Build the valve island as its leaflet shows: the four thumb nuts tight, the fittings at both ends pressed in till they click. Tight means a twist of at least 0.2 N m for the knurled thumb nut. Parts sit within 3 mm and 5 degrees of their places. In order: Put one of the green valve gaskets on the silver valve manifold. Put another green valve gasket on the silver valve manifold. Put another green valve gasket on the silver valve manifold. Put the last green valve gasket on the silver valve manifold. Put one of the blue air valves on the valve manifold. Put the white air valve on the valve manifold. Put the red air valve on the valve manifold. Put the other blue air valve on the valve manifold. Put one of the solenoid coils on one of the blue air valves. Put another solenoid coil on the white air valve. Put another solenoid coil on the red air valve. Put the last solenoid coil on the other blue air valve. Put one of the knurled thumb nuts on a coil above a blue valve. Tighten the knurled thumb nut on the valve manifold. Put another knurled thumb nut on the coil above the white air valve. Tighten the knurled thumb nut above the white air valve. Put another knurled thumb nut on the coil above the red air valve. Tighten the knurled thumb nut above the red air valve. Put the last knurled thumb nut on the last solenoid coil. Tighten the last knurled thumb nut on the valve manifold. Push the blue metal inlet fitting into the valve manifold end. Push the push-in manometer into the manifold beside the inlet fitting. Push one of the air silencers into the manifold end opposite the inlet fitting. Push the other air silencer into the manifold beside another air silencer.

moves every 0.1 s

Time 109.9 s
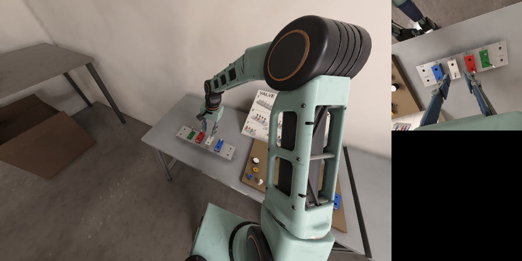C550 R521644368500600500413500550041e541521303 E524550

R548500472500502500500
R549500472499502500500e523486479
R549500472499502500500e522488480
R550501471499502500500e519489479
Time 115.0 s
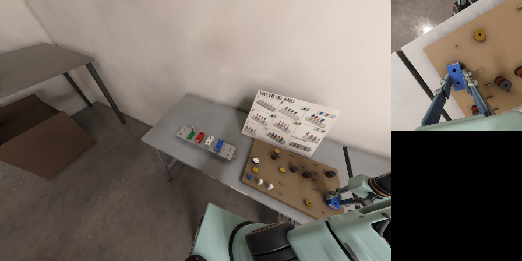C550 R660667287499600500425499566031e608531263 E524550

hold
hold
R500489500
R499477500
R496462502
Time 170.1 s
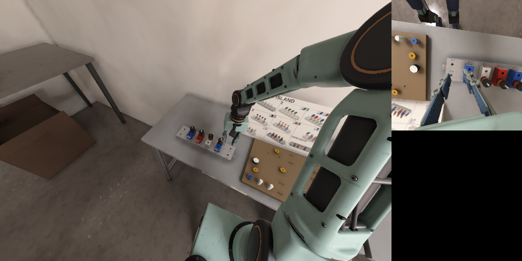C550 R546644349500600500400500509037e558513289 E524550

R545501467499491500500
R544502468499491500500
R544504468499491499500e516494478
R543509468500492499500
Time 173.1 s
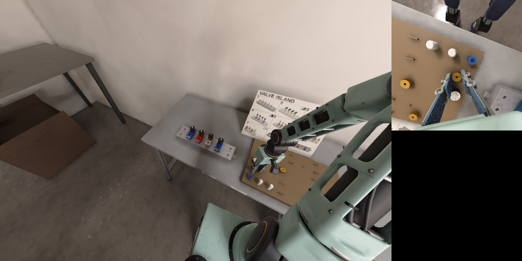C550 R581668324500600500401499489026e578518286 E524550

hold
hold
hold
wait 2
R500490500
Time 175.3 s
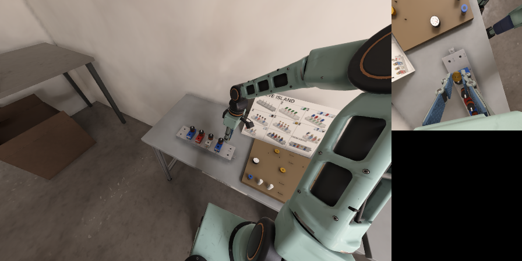C550 R542642359500600499443500418025e568518293 E524550

R479502519501487501500
R486505512500491501500
R494508506500496500500
R498507502
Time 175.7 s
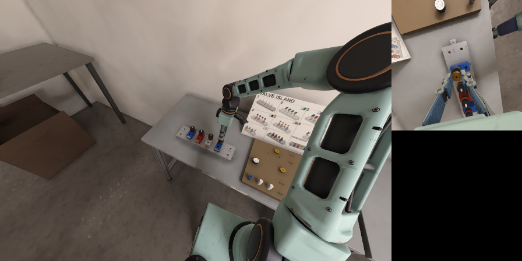C550 R537645364500600499452499412025e567523300 E524550

R500502501501500500500
R500500500
hold
hold
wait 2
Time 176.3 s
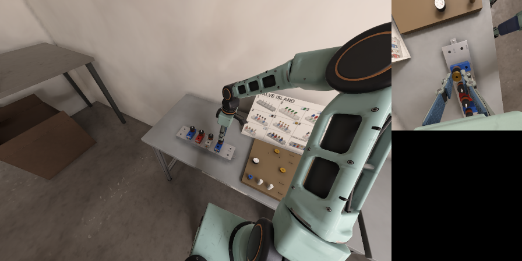C550 R537645364500600500452500412025e567523300 E524550

R500503500
R501506500
R501508499
R500507499
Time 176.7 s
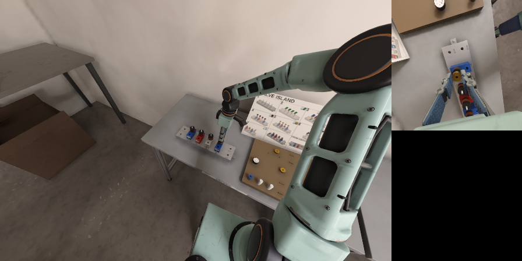C550 R537648364500600500452500412025e567524301 E524550

hold
R500501500500500500490
hold
hold
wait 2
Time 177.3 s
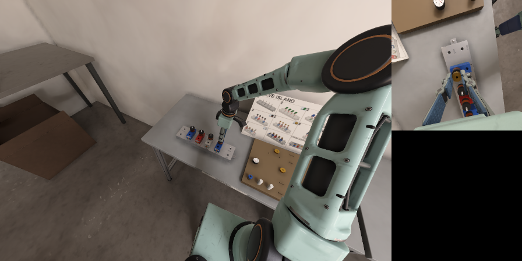C550 R537649364500600500452500412024e567524301 E524550

R500502500
R500504501500504500500
R500504500500522500500
R500501500500542500500
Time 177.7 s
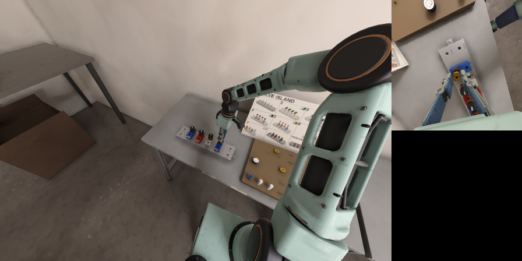C550 R537649364500600500434500425024e566524302 E524550

R500501500500551500500
R500501500500553500500
R500501500500554500500e485496500
R500501500500553500500
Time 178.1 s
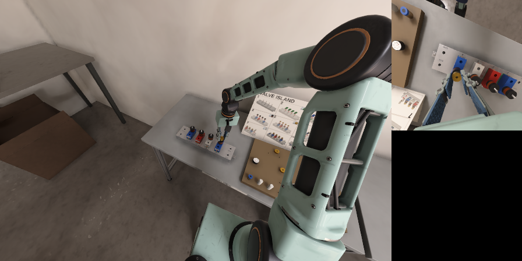C550 R537650364500600500400500495024e558521301 E524550

R501501500500552500500
R501501500500554500500
R501501500500553500500
R501501500500554500500
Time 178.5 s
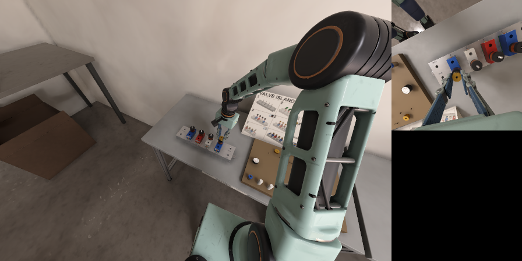C550 R537650364500600499427500568024e551520301 E524550

R502501500500552500500
R502501500500553500500
R502501500500553500500
R502501499500553500500
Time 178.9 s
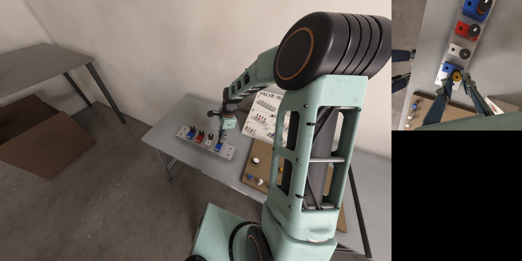C550 R537650364499600500487500599024e544519301 E524550

R502501499500553499500
R502501499499553499500
R502501498499553500500e487501500
R502501498499552500500
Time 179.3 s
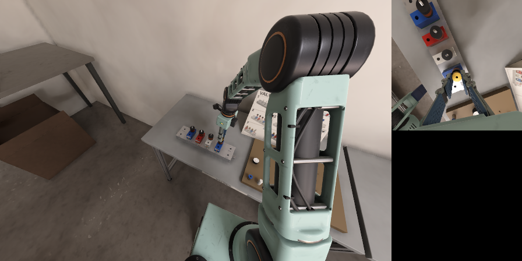C550 R537649364499600500569500572024e537519300 E524550

R502501498499540499500
R501501498499525499515
R501501498499504500510
R501501498499485500500
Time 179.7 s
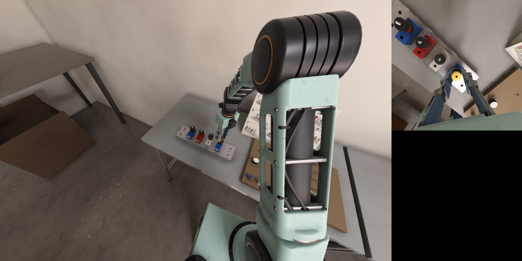C550 R537650364499600500585501553035e534519300 E524550

R500501499500466499500
R500500500500452499500
R500500500500445500500
R501500500500445500500
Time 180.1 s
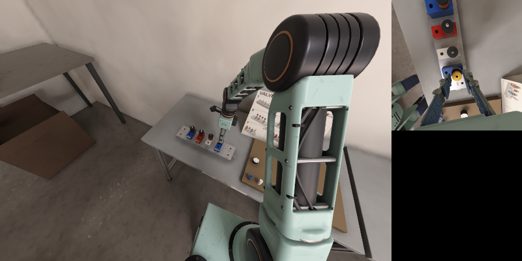C550 R537650364500600500540500592035e538519301 E524550

R500500500500444500500
R499500500500445500500e521501501
R500500500500445500500
R501500500500445500500
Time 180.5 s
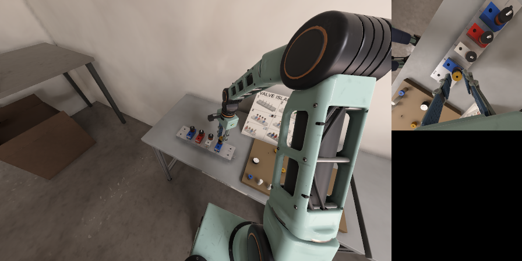C550 R537650364500600500449500586035e547519301 E524550

R500500500500445500500
R500500500499445500500
R500500500499446500500
R500500500500445500500
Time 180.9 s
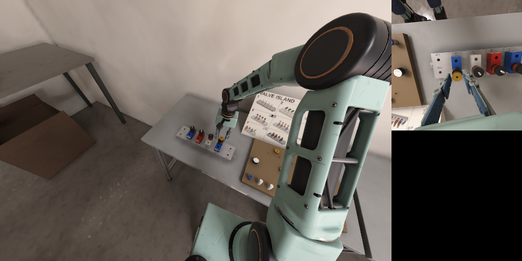C550 R537650364500600499405500531035e554520301 E524550

R500500500500444500500
R500500500500445500500
R500500500500446500500e522507501
R500500500500445500500
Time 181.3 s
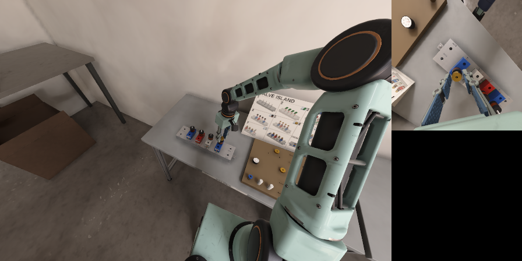C550 R537650364500600500414500449035e562523302 E524550

R501501500500445500500
R500500500500445500500
R500500500500444500500
R500500500500445500500
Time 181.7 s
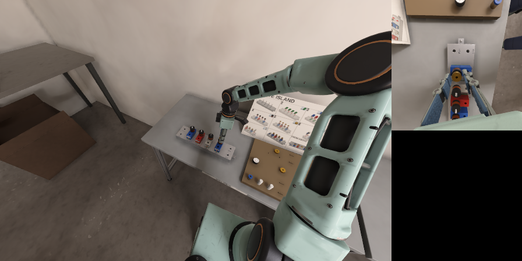C550 R537650364500600500479500402035e570526302 E524550

R500501500500445500500
R500501500500445500500
R500500500500445500500e521515503
R500500500500445500500
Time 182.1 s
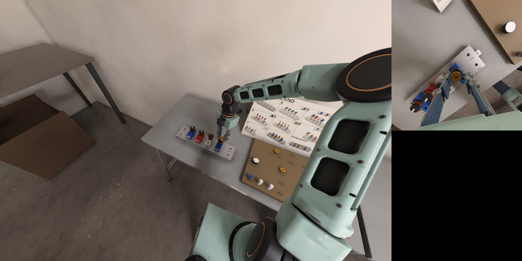C550 R537650364500600500566500425035e579532303 E524550

R500500500500445500500
R500500500500448499500
R500500500500467500500
R500500500500489500500
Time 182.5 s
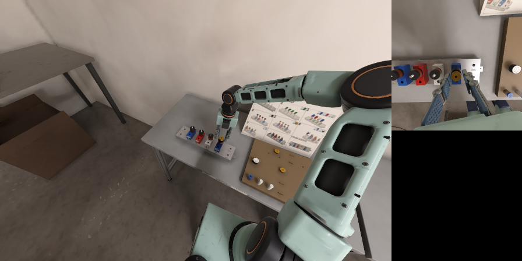C550 R537650364500600499597500476035e585537304 E524550

hold
R500500500500500500482
hold
hold
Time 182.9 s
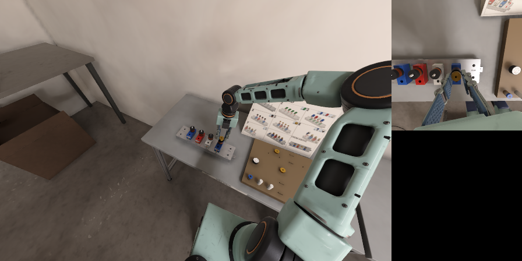C550 R537650364500600500597500476025e585537304 E524550

hold
hold
hold
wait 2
R501500500500524500500
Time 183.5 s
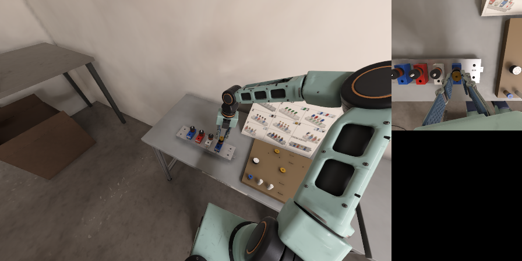C550 R537650364499600500597500476024e585537304 E524550

R501500500500547500500e487489499
R501500500500556500500
R501500500500556500500
R501500499500555500500
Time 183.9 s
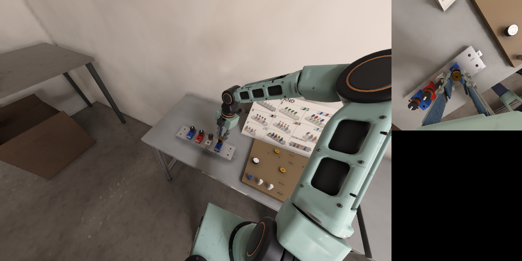C550 R537650364499600500554500416024e578531303 E524550

R501500499500555500500
R501500499499556500500
R501500499499556500500e482491499
R501500499500556500500
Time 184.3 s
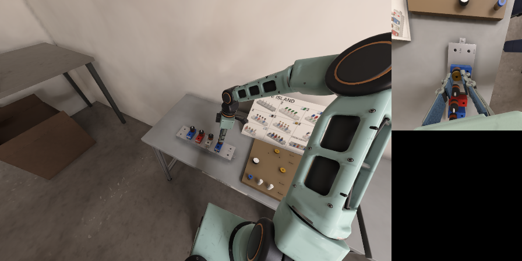C550 R537650364499600500484500401024e570526302 E524550

R501500499499555500500
R501500499499556500500
R501500499499555499500
R501500499499556500500
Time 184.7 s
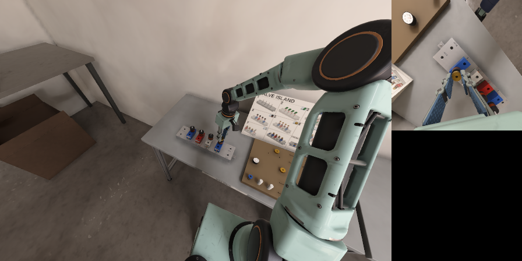C550 R537650364500600500411500454024e561522302 E524550

R501500499499555500500
R501500499500556500500e484495499
R501500499500555500500
R501500499499556500500
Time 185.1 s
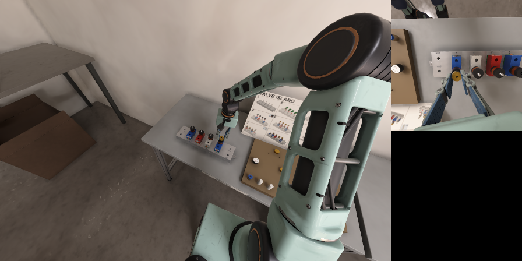C550 R537650364500600500406500534024e554520301 E524550

R501500499499556500500
R500500499500556500500
R500500499500555500500
R500500499500555500500
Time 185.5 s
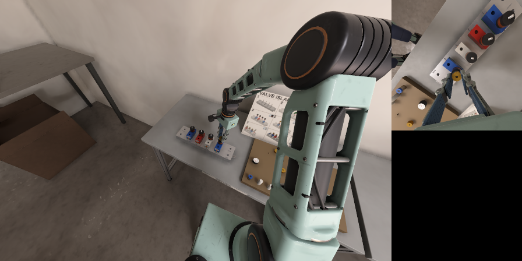C550 R537650364500600500463500593024e546519301 E524550

R500500499500555500500
R500500499500555500500
R500500499499556500500e486500499
R500500499499555500500
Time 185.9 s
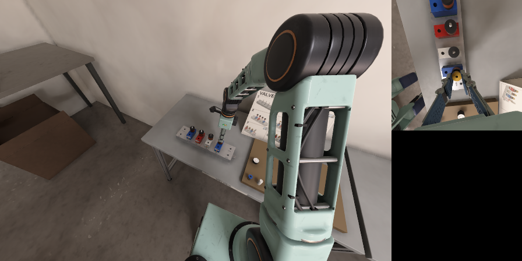C550 R537650364500600500544500590024e539519300 E524550

R500500499500552500500
R500500499500541500500
R500500499499526500514
R500500499499505500510
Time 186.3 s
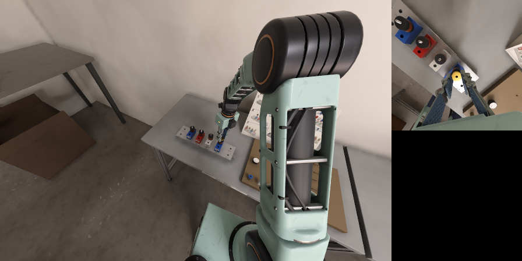C550 R537650364500600500587500549026e534519300 E524550

R500500500500485500500
R500500501501465500500
R501500500500452500500
R500499500500446500500
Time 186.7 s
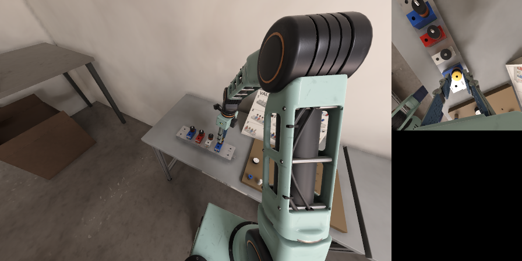C550 R537650364500600500558500582035e537519301 E524550

R500499500500445500500
R500500500500445500500
R500500500500446500500e520501501
R500500500500445500500
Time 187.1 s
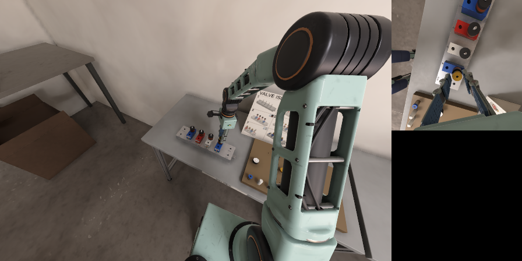C550 R537650364500600500479500598035e545519301 E524550

R501500500500445500500
R500501500500445500500
R500500500500445500500
R500500500500446500500
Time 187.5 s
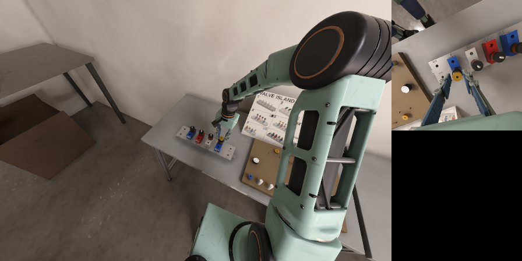C550 R537650364500600500414500551035e552520301 E524550

R500500500500445500500
R500500500500445500500
R500500500500445500500e521507502
R500500500500445500500
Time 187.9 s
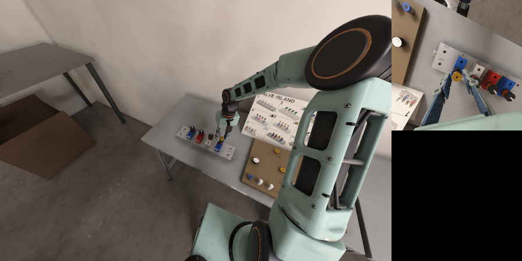C550 R537650364500600500402500480035e560522301 E524550

R500500501500446500500
R500500500500445500500
R500500500500445500500
R500501500500445499500
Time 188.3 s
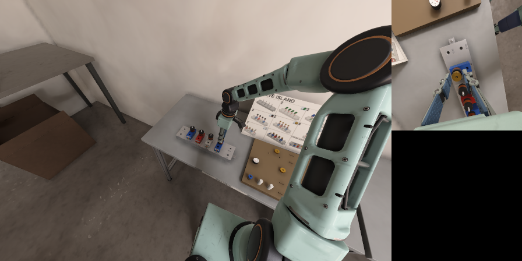C550 R537650364500600500457500410035e568525302 E524550

R500500500500445499500e521511503
R500500500500445500500
R501500500500445500500
R500501500500445500500
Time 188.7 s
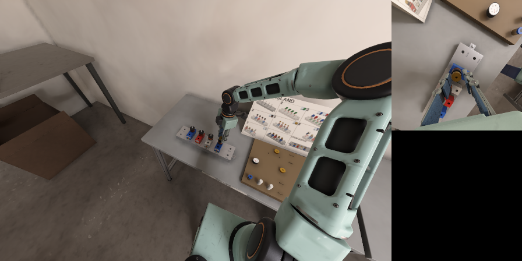C550 R537650364500600500527500404035e577530303 E524550

R500501500500446500500
R501500500500446500500
R500500500500446500500
R500500500500445500500e518518502
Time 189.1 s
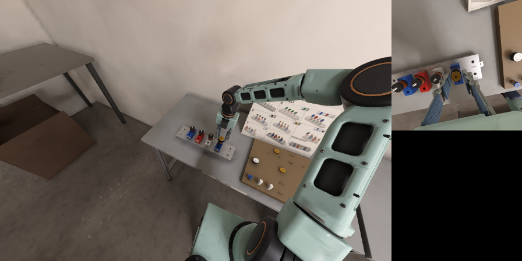C550 R537650364500600500589500455035e584536304 E524550

R500500500500445500500
R500500500500444500500
R500500500500450500500
R500501500500468500500
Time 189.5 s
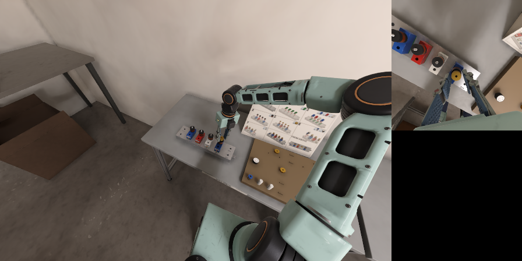C550 R537650364500600499591501542035e591543304 E524550

hold
R500500500500498500500
R500500500500500500482
hold
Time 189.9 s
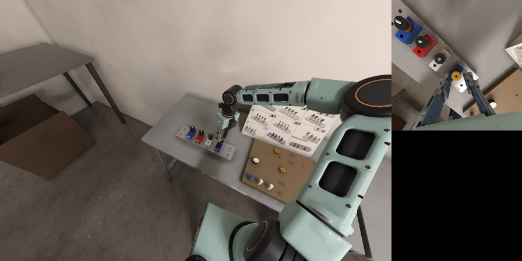C550 R537650364500600499586501552035e591544304 E524550

hold
hold
hold
hold
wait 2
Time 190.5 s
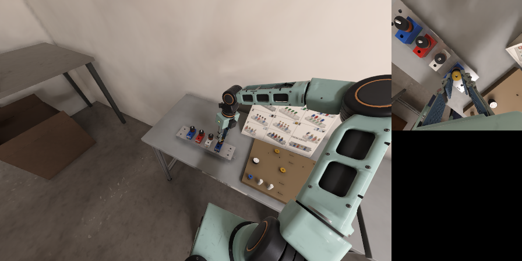C550 R537650364499600499586501551024e591544305 E524550

R501500501500523499500e496495500
R501500501500546499490
R501500501500555500500
R501500501500555500500
